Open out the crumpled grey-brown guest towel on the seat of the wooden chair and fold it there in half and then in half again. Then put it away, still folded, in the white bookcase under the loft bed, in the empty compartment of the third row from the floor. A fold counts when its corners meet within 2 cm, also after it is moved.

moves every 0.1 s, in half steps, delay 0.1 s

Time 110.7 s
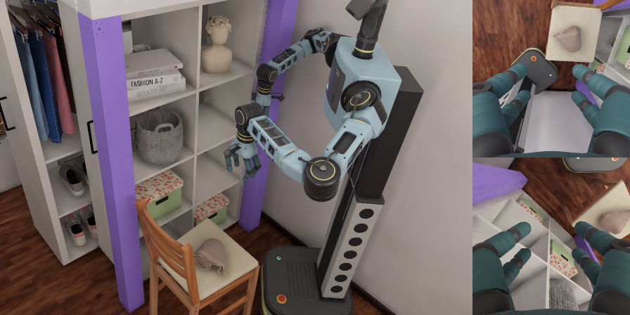C538 R550747642500600500498500400042t519473631i519531632m481531632r481469632e606671690 L527717510497600504420496559044t519529632i519469632m481469632r481531632e577671450

Rt500506500i500494500m500494500r500506500 L554434409519420506500i500506500m500506500r500494500
Ri500494500m500494500r500506500 L554434409521420507500t500495499i500505499m500505499r500495499
Rt500504499i500495499m500495499r500505499 L548440419519428506500t500491498i500513497m500513497r500487497
Rt500509497i500486496m500486496r500514496 L539448435518440505500t500499500i500501500m500501500r500499500
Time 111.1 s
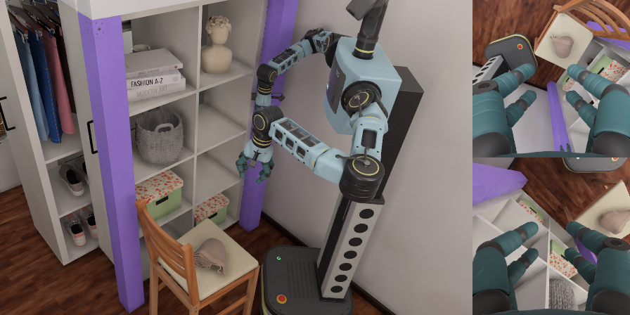C538 R550747641500600500498500400028t519479631i519523631m481523631r481477631e606671690 L535707496489599512403487519031t519524631i519476631m481476631r481524631e598654439

Rt500500499i500498500m500498500r500502500 L528462456511460504500t500502500r500501500
Rt500498500
hold
Rt500498501 L502496497503496499500i500499500m500499500
